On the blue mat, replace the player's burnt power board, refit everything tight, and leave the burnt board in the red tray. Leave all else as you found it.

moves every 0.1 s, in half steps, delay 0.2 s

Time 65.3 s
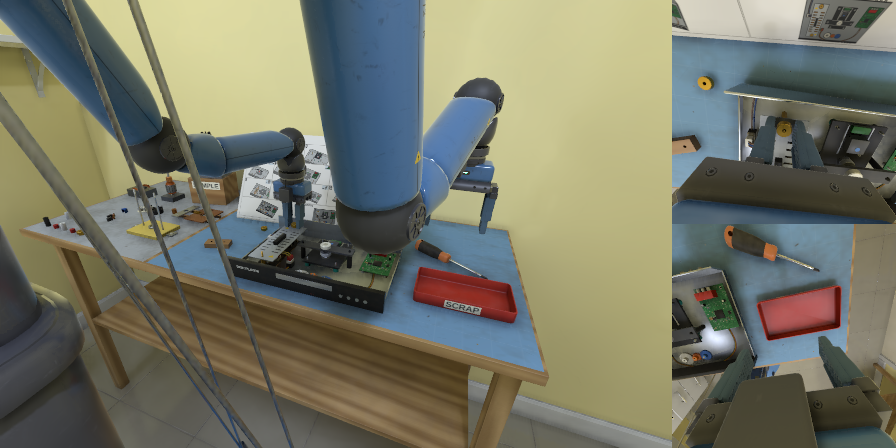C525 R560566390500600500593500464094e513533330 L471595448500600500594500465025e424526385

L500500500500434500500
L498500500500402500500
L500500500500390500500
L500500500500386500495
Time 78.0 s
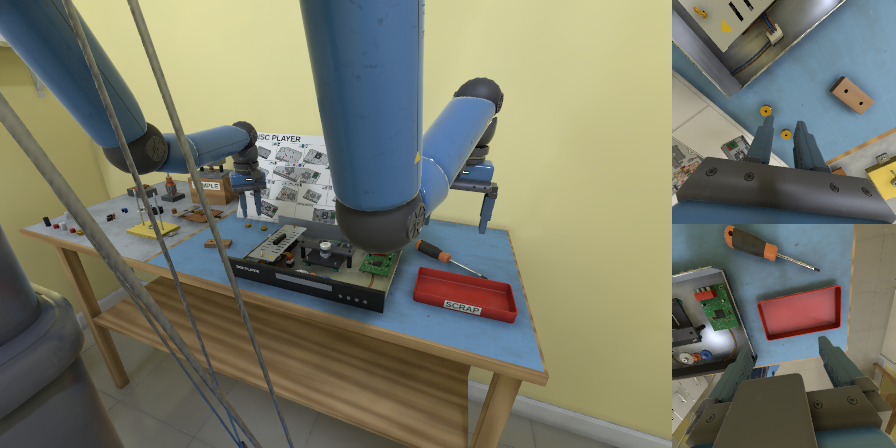C525 R560566390500600500593500464094e513533330 L441591459500600500404500471030e412529384

L570480407498556500500
L570494407498554500500
L564508414498552500500
L550518431498542500500
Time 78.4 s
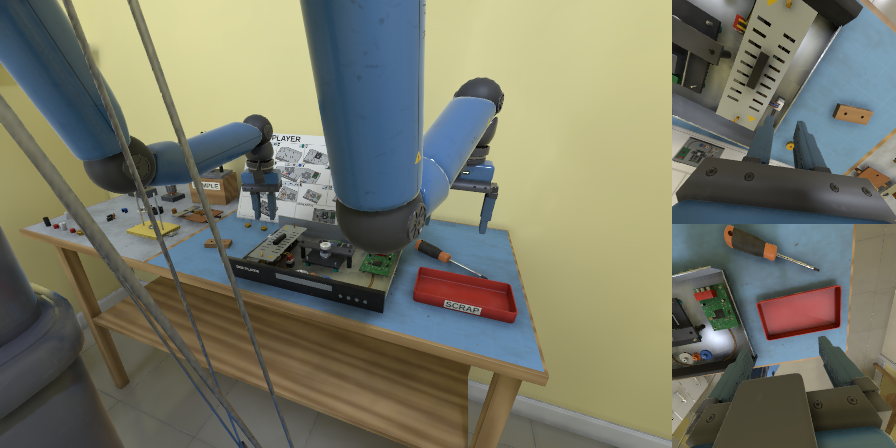C525 R560566390500600500593500464094e513533330 L454587442500600501400500507030e412532375

L535524454500530500500
L517518477500516500500
hold
hold
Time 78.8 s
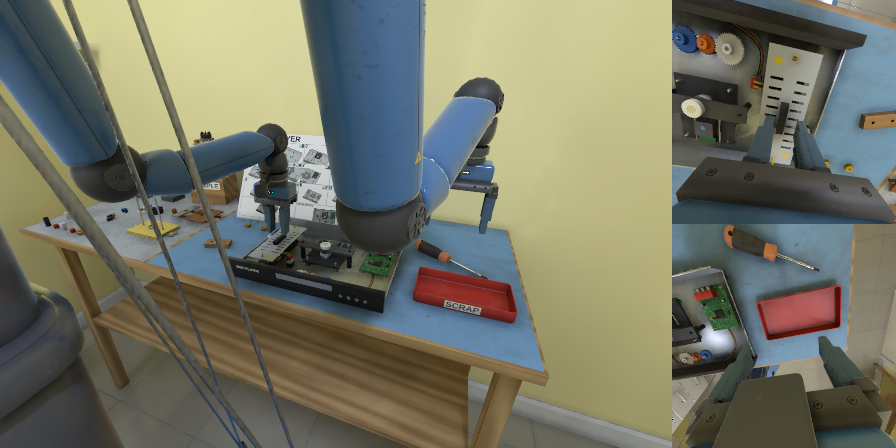C525 R560566390500600500593500464094e513533330 L464591429500600501406499534030e412533368

hold
hold
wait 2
L500504498500500500496
L500510500
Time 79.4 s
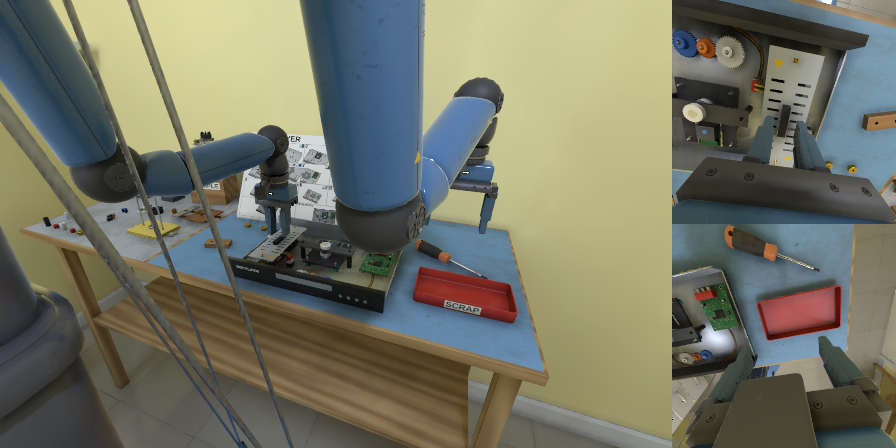C525 R560566390500600500593500464094e513533330 L464591429500600500406500535030e412533368

L500516500
L500520500
L500518500
L500510500
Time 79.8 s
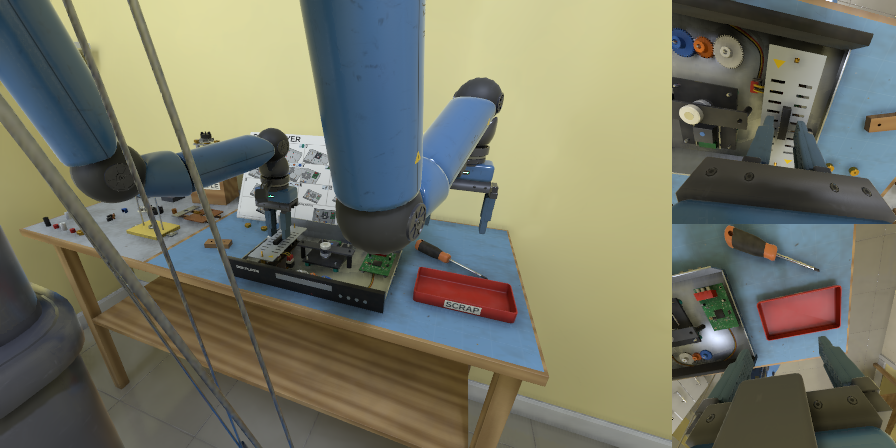C525 R560566390500600500593500464094e513533330 L464593429500600500406500535026e412533368

L498504500
hold
hold
hold
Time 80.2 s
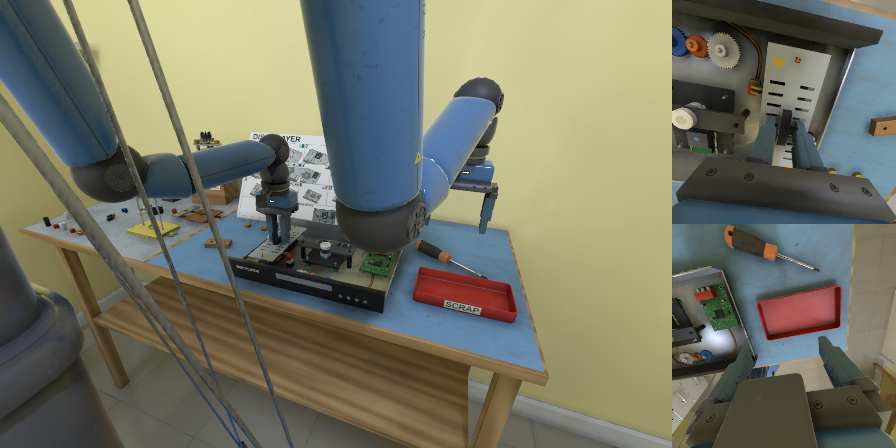C525 R560566390500600500593500464094e513533330 L464596429500600500406500535026e412533368

L500500500500498500483
hold
hold
hold
hold
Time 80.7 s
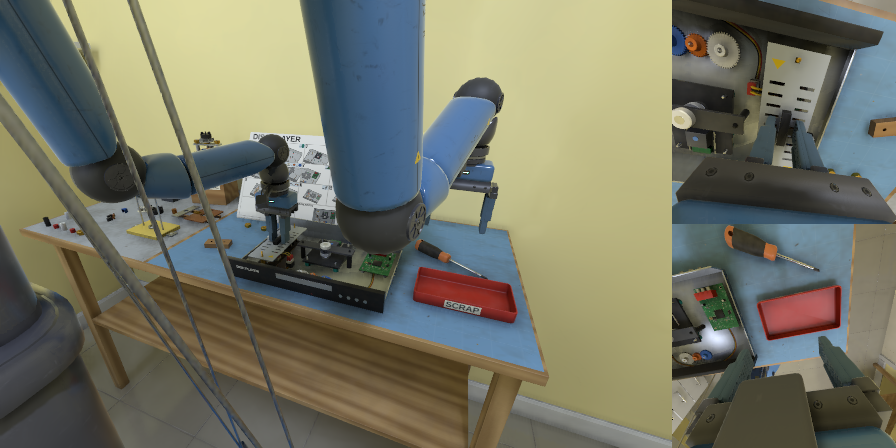C525 R560566390500600500593500464094e513533330 L464596429500600500406500534026e412533368

hold
L500494500
L500488500500500500497
L498474502500498500500
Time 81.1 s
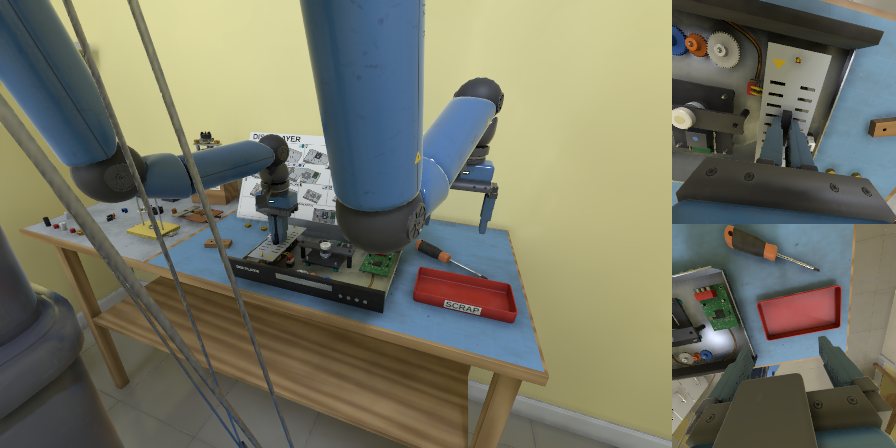C525 R560566390500600500593500464094e513533330 L464596429500600500406500534011e412533368

L494458507500494500500
L475448519500480500500
L450448532500458500500
L424462530500440500500
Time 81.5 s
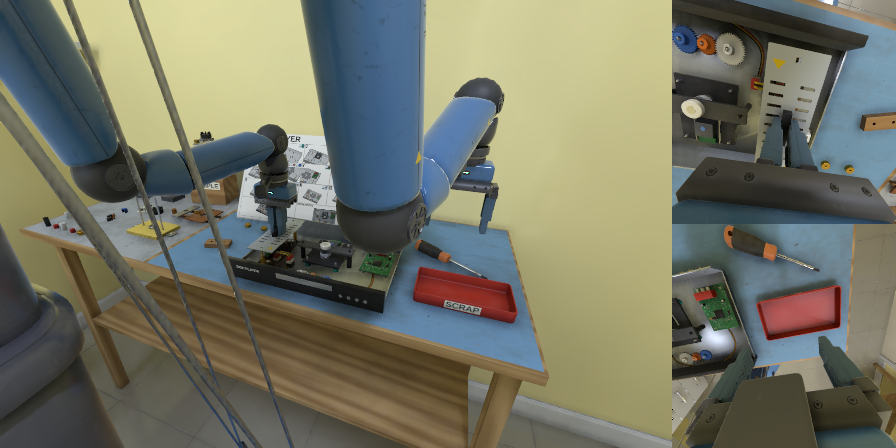C525 R561566390500600500593500464094e513533330 L462588431500600500404500527011e412533368

L403478521500428500500
L394490507500422500500
L392498497500420500500
L392510488500420500500
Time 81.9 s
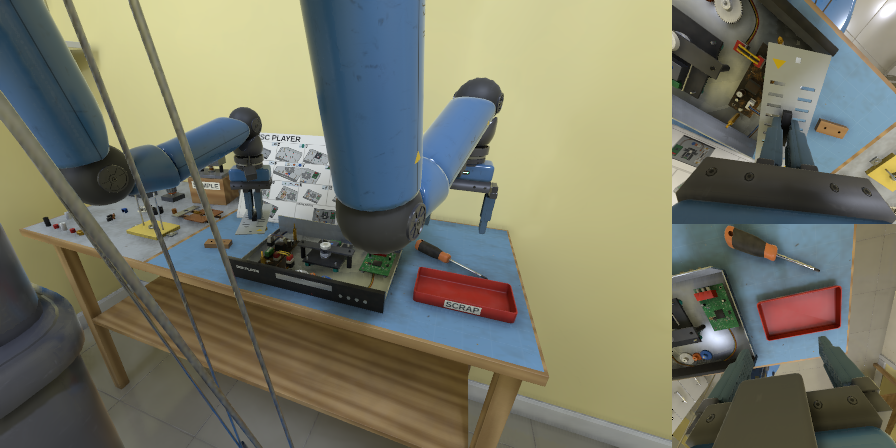C525 R560566390500600500593500464094e513533330 L442582435501600500403501476011e406534365

L394520480500420502500
L402534470500422502500
L415552461500426502500
L435566459500440502500
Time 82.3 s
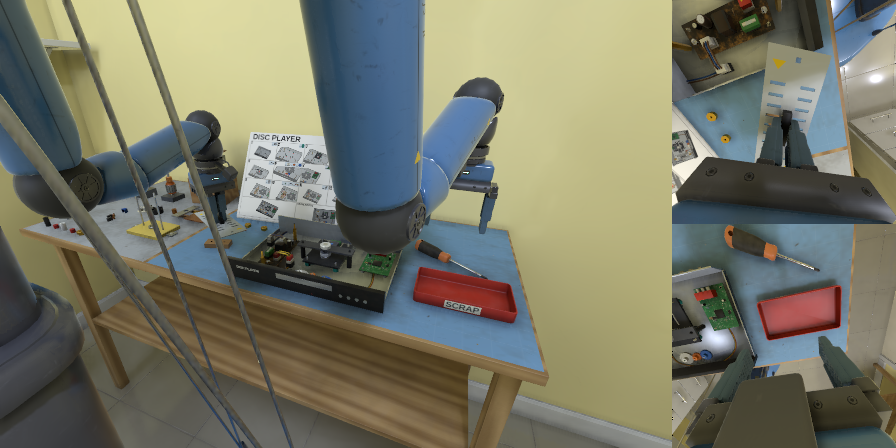C525 R560566390500600500593500464094e513533330 L422585432501600500429500430011e401535357

L459576464502458500500
L479572475502476500500
L493558486500490502500
L500540498
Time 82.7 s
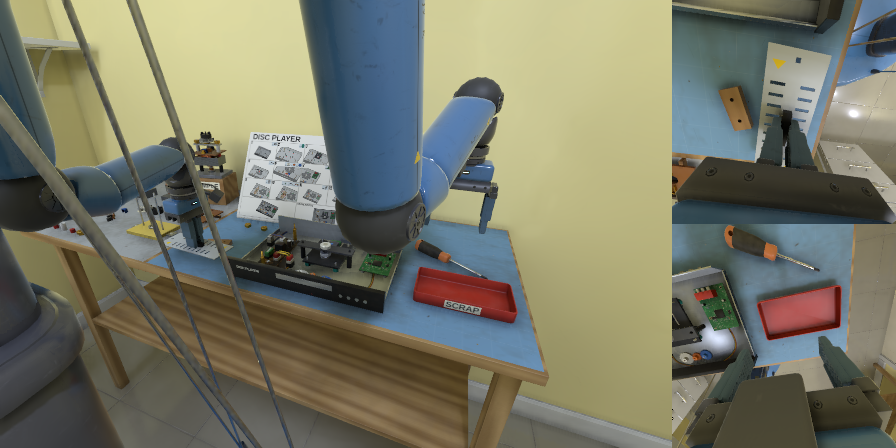C525 R560566390500600500593500464094e513533330 L409602423501600500463500407011e399535344

L502522500500500500500
L500510500
hold
hold
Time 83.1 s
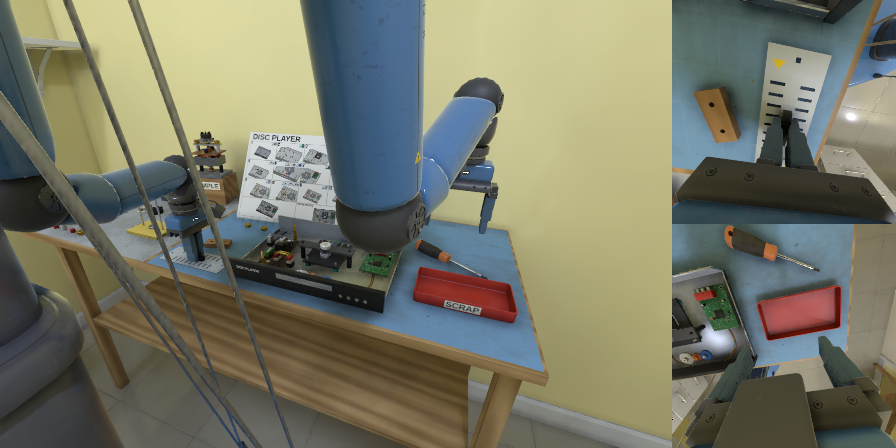C525 R560566390500600500593500464094e513533330 L409608423500600500465500406011e399535345

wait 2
R500500500500500500460 L500500500500500500540
R500500500500500500460 L500500500500500500540
R500500500500500500460 L500500500500500500540
L500500500500500500540
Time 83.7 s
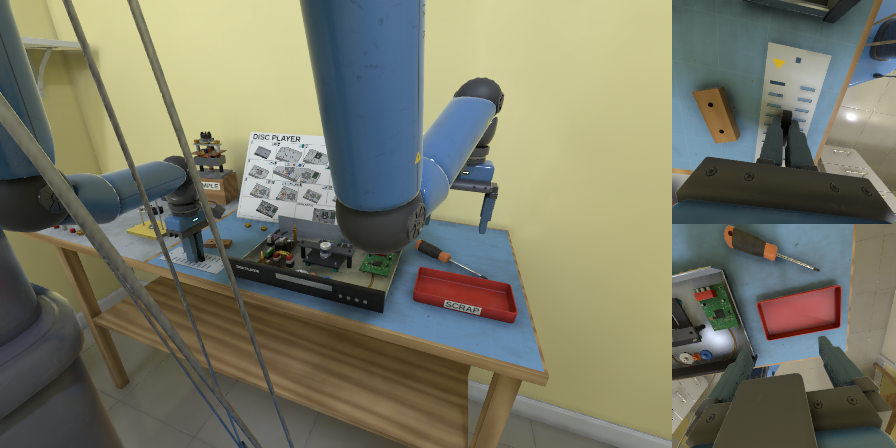C525 R560566390500600500593500464094e513533330 L409608423500600500464500407011e399535345

R500498500500500500460 L500500500500500500534
R500498500500500500460
R500500500500500500460
R500500500500500500460
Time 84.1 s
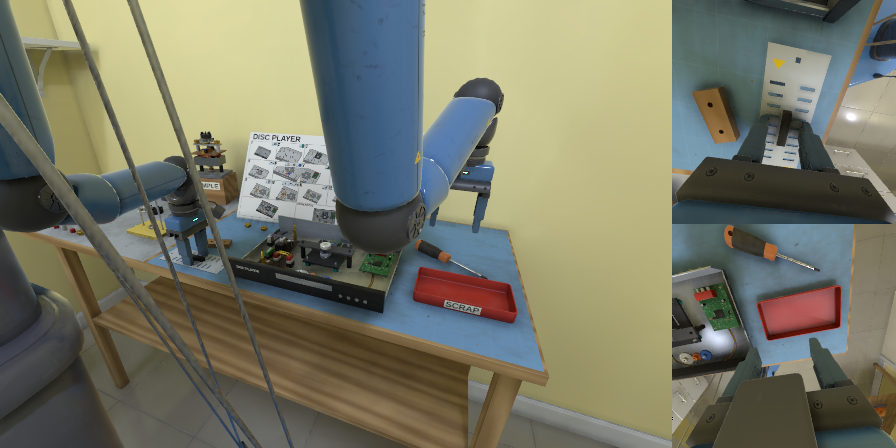C525 R560566390500600500593500464062e513533330 L409608423500600500465500407050e399535345

R500500500500500500466
hold
hold
hold
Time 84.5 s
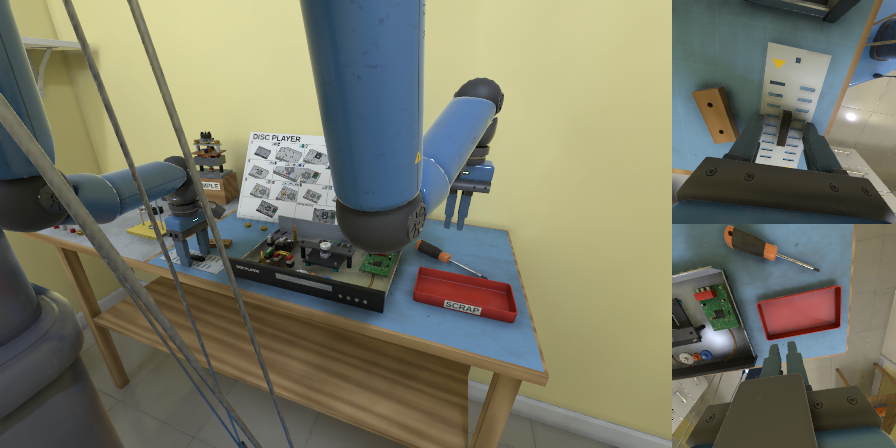C525 R560566390500600500593500464000e513533330 L409608423500600500464500407055e399535345

R487504505502492502500 L500494502
R462510516505476507500 L501484504500502500500
R432520530508458512500 L511470517500512500500
R407528543511444517500 L523456534500530500500
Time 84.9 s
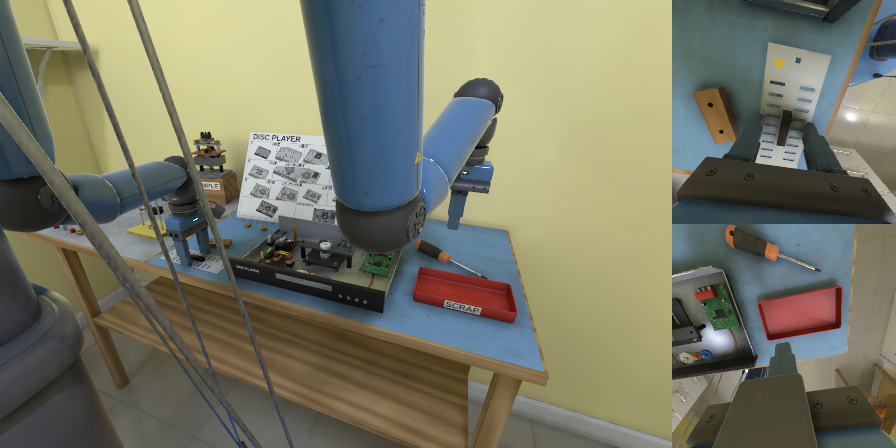C525 R559567390500600501594501467000e513533330 L409607423500600500464500407055e399535345

R393534550514436520500 L544450549500548500500
R388534551518432520500 L567450558500566500500
R388534551520432519500 L584454556500578500500
R388534551525434518500 L594460548500582500500
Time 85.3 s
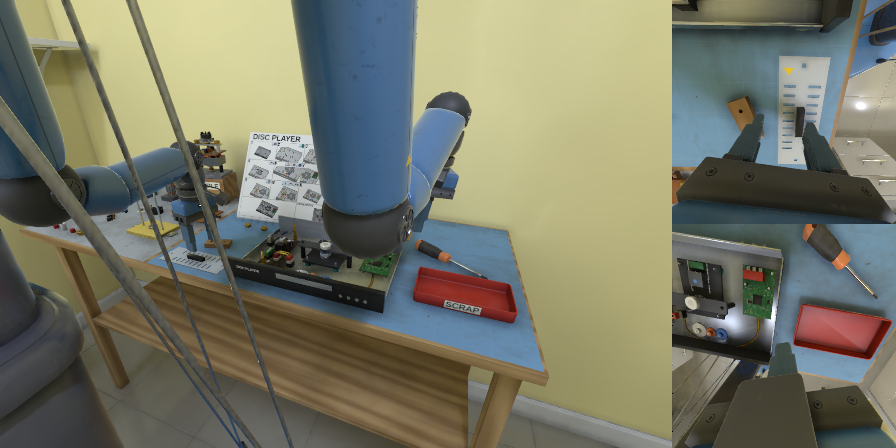C525 R541573399487599505599513506000e509534329 L415599430500600500445500416055e400535351

R388532551527434516500 L598468538500580500500
R386532551531434515500 L600472530500580498500
R386532551533436516500 L598482518498580498500
R389532549536438514500 L598496503498580500500
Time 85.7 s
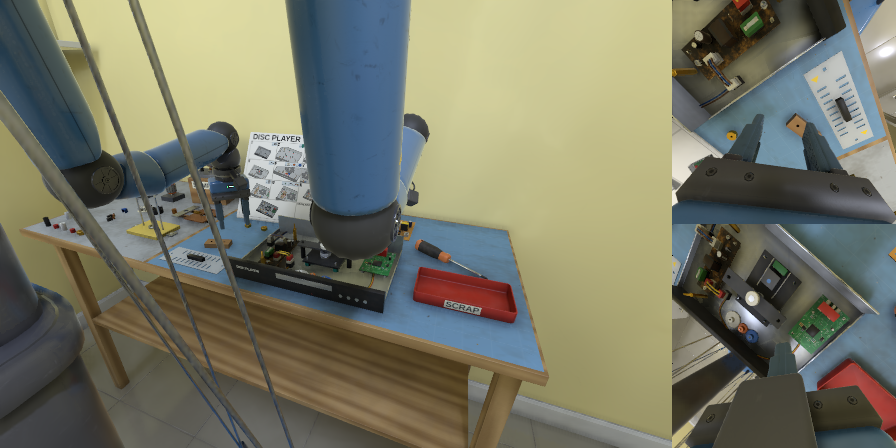C525 R516580410470595511581519556000e506534329 L434590441499600500407500462055e405534366

R402528546534446512500 L584508490500570500500
R422520536529458508500 L562518481500552498500
R450512524519474506500 L535518481500532498500
R477504509510488502500 L513508489500514498500
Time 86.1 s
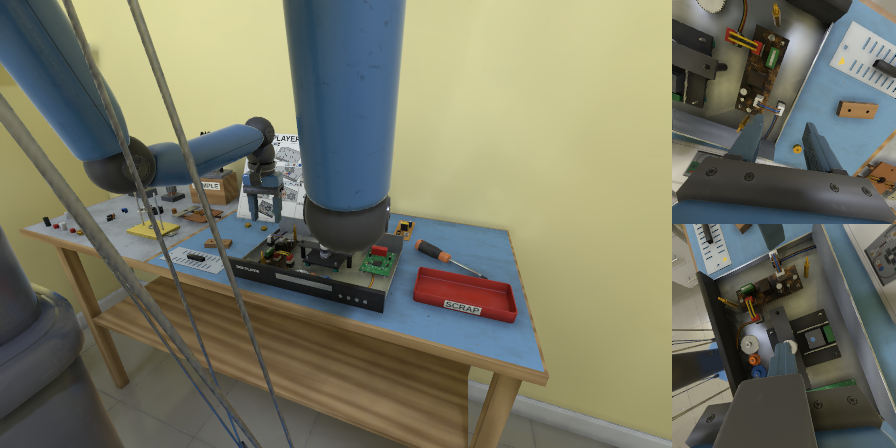C525 R492587420455588516545507589000e504534332 L455589442499600500402499520055e413532374

hold
hold
hold
hold
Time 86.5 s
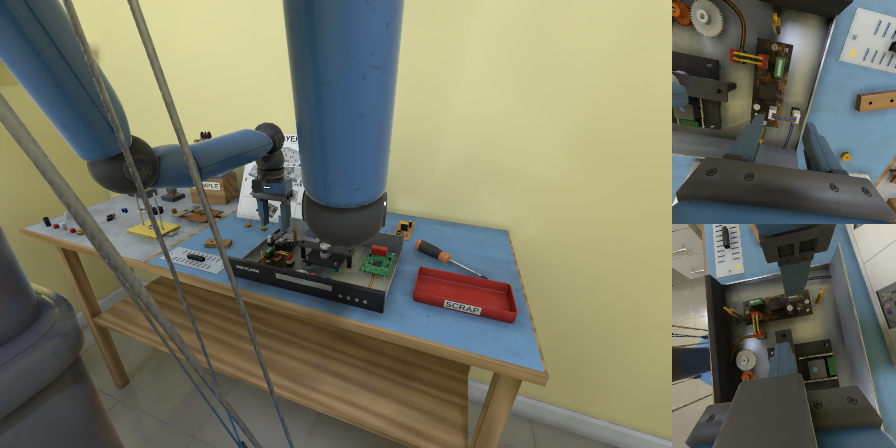C525 R486589423451585518534500594000e504533334 L460591440500600500406500534055e414532374

hold
R500500500
hold
hold
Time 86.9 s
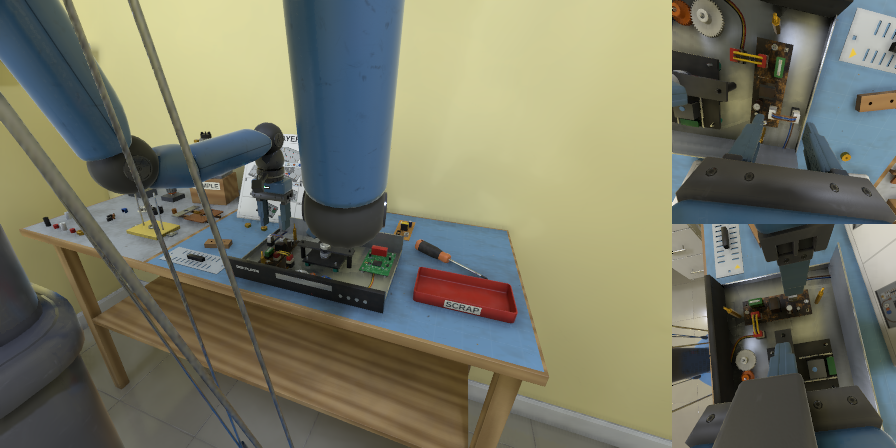C525 R486589423451585518534500594000e504533334 L460591440500600500406500534055e414532374

L500500500
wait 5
R498508500 L500504500
R498520500500500502500 L500510500
R498524502 L500520500
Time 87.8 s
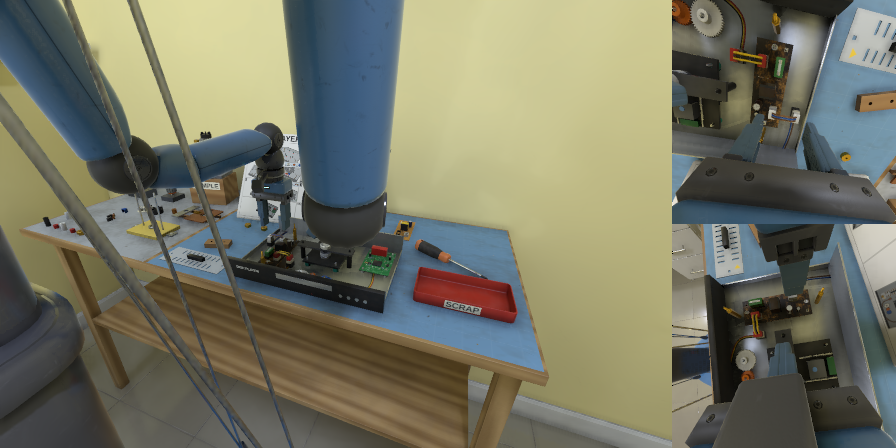C525 R486589423451585518534500594000e504533334 L460591440500600500406500534055e414532374

R500524502502502500500 L500528502
R500522500 L500534500
R500520498 L500534500
R500522498 L500526500
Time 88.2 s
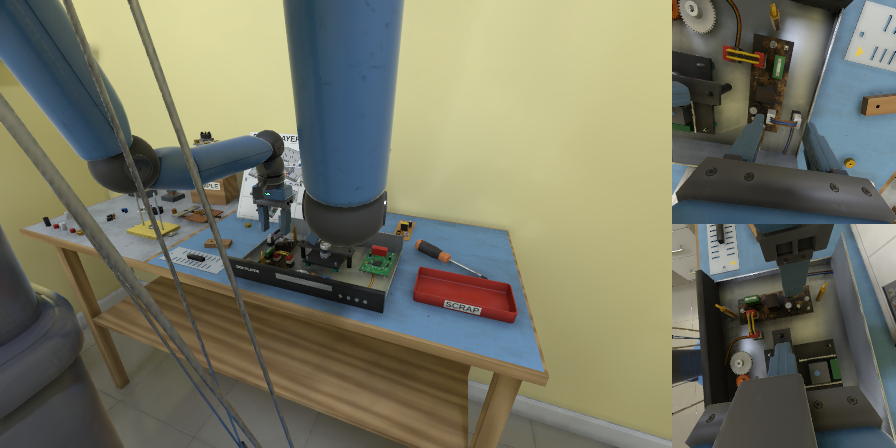C525 R485594423450584519535500594000e504533334 L460597440500600500406500534055e414532374

R500526498 L500516502
R500528498
L501504504
hold
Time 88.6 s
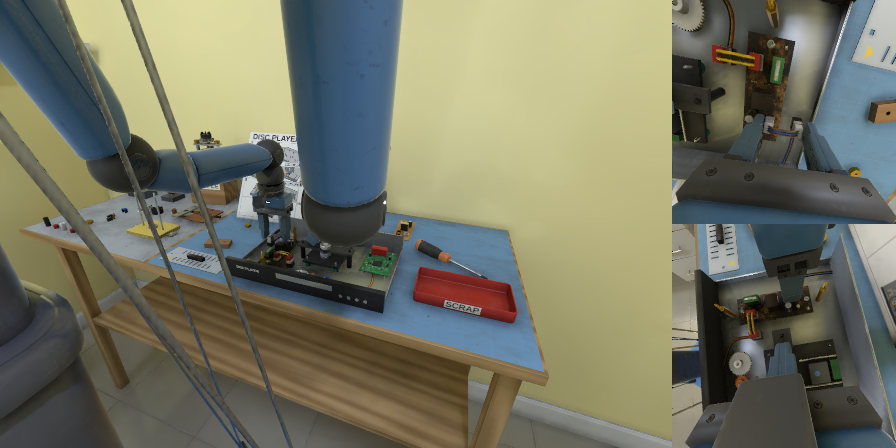C525 R485594423449584520535499594000e504533334 L459601439501600500406500534055e415531375

L503502505
L503502505500500500460
L503502505500500500460
L501502504500500502460
L501502504500500502490
L501500504500500500490
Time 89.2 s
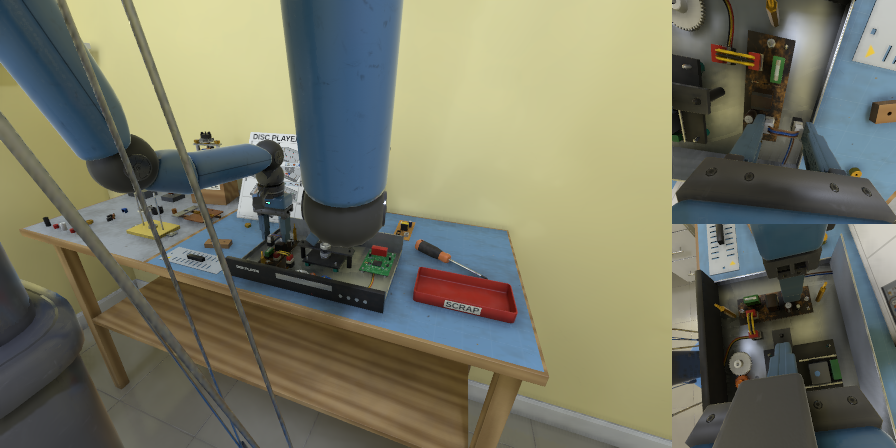C525 R485594423449584520535499594000e504533334 L460601439501600500406501534050e415532375

L501498504498500500490
L501494504
L501490504
L501484504
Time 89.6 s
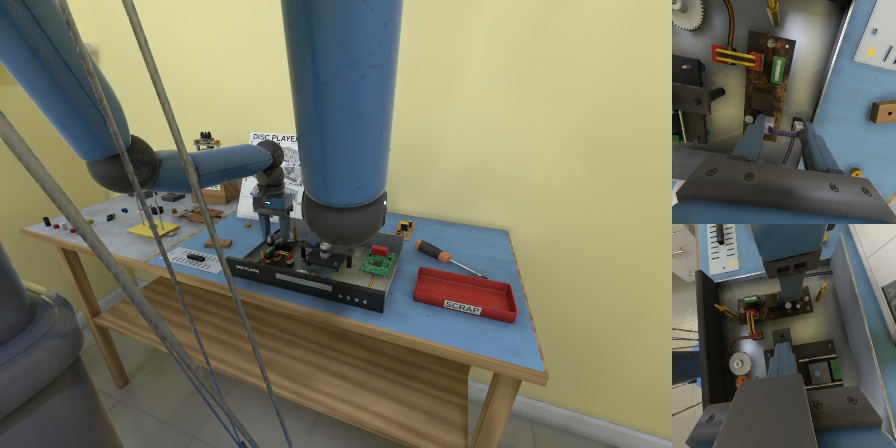C525 R485594423449584520535499594000e504533334 L460601439501600500406501534049e415532375

L501482504
L501490504
L501498504
hold
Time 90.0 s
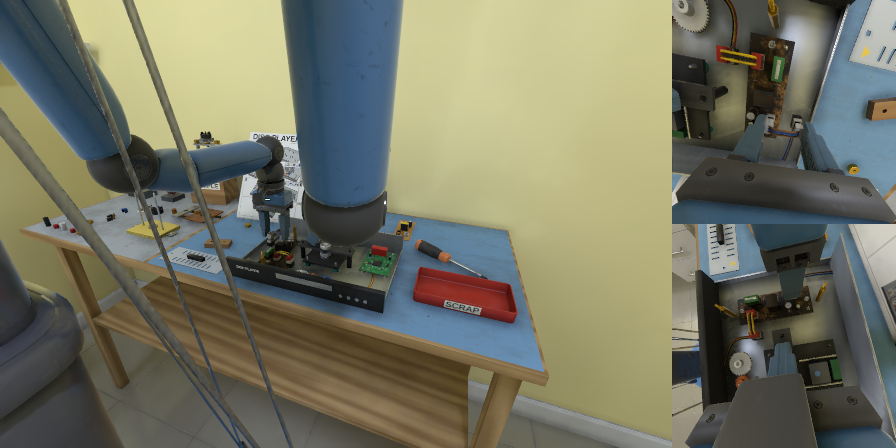C525 R485594423449584520535499594000e504533334 L459599439501600500406501534049e415532375

hold
hold
hold
L503504507
L504506509
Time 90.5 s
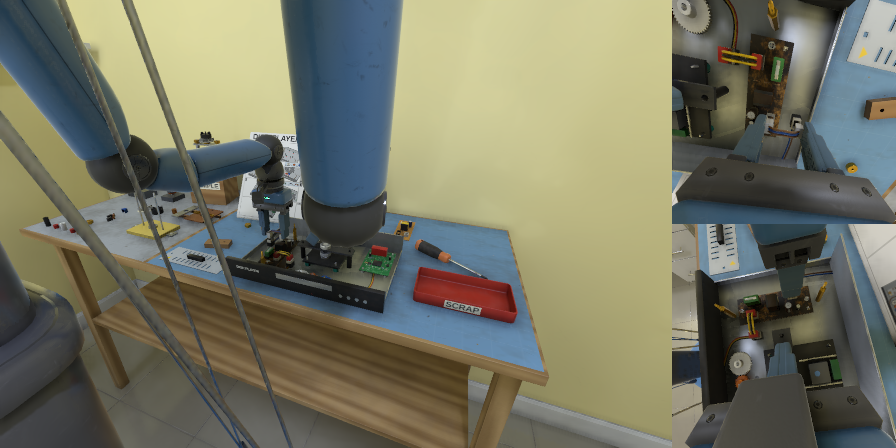C525 R485594423449584520535499594000e504533334 L459598439501600500406501534049e415532374

L505504507
hold
hold
hold
L501486504
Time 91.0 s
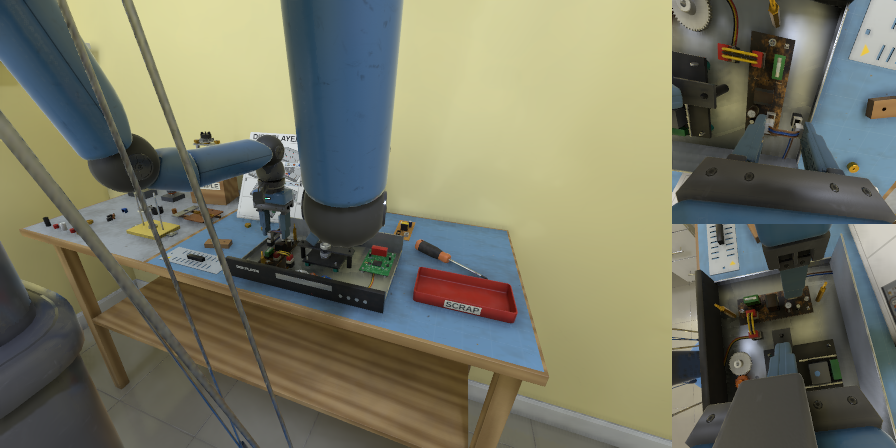C525 R485594423449584520535499594000e504533334 L460599440501600500406501534049e415531375

L501466506
L501442513500490502500
L499424522500476502500
L490414537498454500500
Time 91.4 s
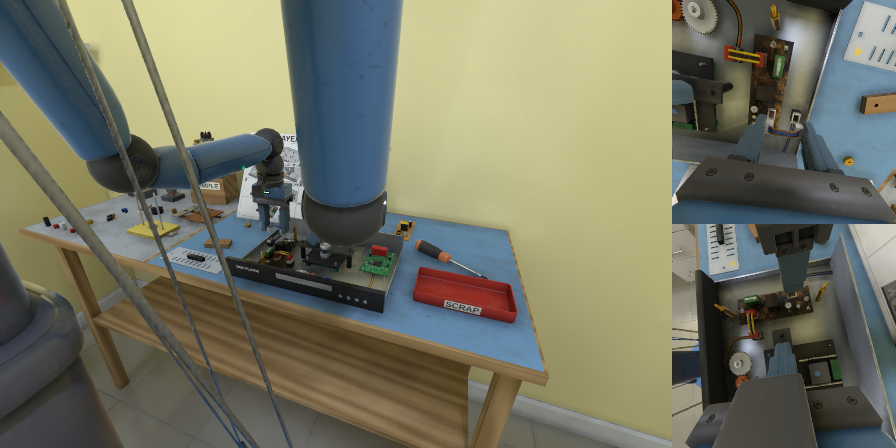C525 R485594423449584520535499594000e504533334 L459593440501600500406501533049e415531375

L480416545498434500500
L469438540498420502500
L457470529498414502500
L452506514500412502500
